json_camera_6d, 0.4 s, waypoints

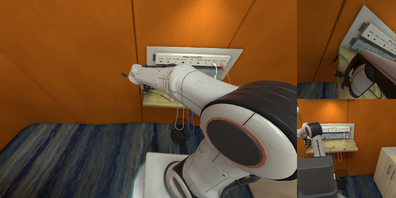R -9 -59 755, -3 61 79, 48 -69 55, 0, tips 25 57 153, 26 77 156, 9 62 97, -14 59 86, -30 57 78. Base. Camera 1418, 0 -67 -74
{"arm": {"position": [-0.009, -0.059, 0.755], "rotation": [-0.878, -0.395, 0.270, 0.477, -0.686, 0.549], "gripper": 0.000, "thumb": [0.025, 0.057, 0.153], "index": [0.026, 0.077, 0.156], "middle": [0.009, 0.062, 0.097], "ring": [-0.014, 0.059, 0.086], "little": [-0.030, 0.057, 0.078]}, "base": [0.000, 0.000, 0.000]}

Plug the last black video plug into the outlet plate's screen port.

{"arm": {"position": [-0.007, -0.062, 0.748], "rotation": [-0.810, -0.485, 0.330, 0.586, -0.638, 0.500], "gripper": 0.000, "thumb": [0.025, 0.058, 0.154], "index": [0.027, 0.075, 0.155], "middle": [0.009, 0.062, 0.105], "ring": [-0.014, 0.057, 0.093], "little": [-0.030, 0.056, 0.084]}, "base": [0.000, 0.000, 0.000]}
